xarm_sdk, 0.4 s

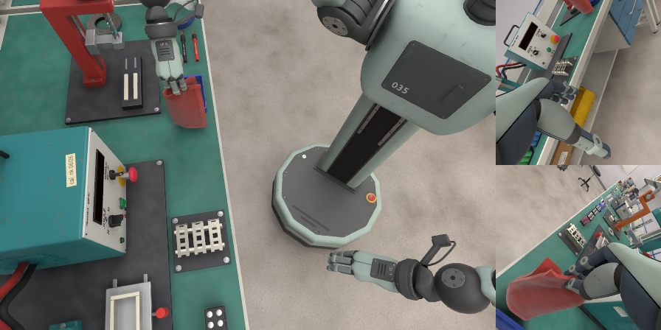R 354 -454 206, 0 0 -100, 71 71 0, 0, tips 12 32 104, 21 42 105, 5 42 106, -8 36 47. L 446 90 121, 0 -1 -100, -26 96 -1, 81, tips 13 10 103, 18 -89 104, 3 -89 105, -11 -90 102. Camera 637 -78 760, -35 -22 -91, -58 81 3
right.set_servo_cartesian([353.5, -454.3, 206.3, 180.0, -0.3, 135.0])
right.set_gripper_position(0)
right.move_thumb(12.1, 31.5, 104.4)
right.move_index(20.9, 41.7, 105.4)
right.move_middle(5.1, 42.5, 105.8)
right.move_ring(-8.4, 36.3, 46.6)
left.set_servo_cartesian([445.8, 90.3, 120.8, -179.5, -0.2, -164.8])
left.set_gripper_position(850)
left.move_thumb(12.6, 10.3, 103.3)
left.move_index(17.7, -89.0, 104.3)
left.move_middle(3.4, -89.5, 105.3)
left.move_ring(-10.6, -90.1, 102.1)

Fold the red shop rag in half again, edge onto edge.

right.set_servo_cartesian([398.9, -408.8, 162.2, 180.0, -0.2, 135.0])
right.move_thumb(18.3, 69.9, 81.2)
right.move_index(13.0, 21.8, 94.4)
right.move_middle(3.2, 23.0, 92.3)
right.move_ring(-8.4, 35.6, 47.1)
left.set_servo_cartesian([446.4, 90.1, 120.6, -179.5, -0.2, -164.8])
